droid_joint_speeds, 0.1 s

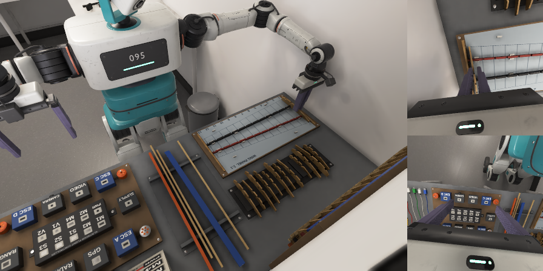R joints 116 78 -77 131 -59 114 -120, 270 -316 1052, 0 0 -100, 0 100 0, 128. L joints 59 93 -66 87 -88 83 -3, 352 601 849, 0 0 -100, 4 -100 0, 14. Torso joints 314. Base. Camera 799 -117 1535, -56 30 -77, 47 88 1

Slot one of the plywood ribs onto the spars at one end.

[0.00, -0.01, 0.00, 0.00, 0.01, 0.00, 0.01, 0.00, 0.14, -0.40, 0.25, 0.27, -0.21, 0.39, 0.63, 0.90, 0.000, 0.000, 0.000, 0.00]
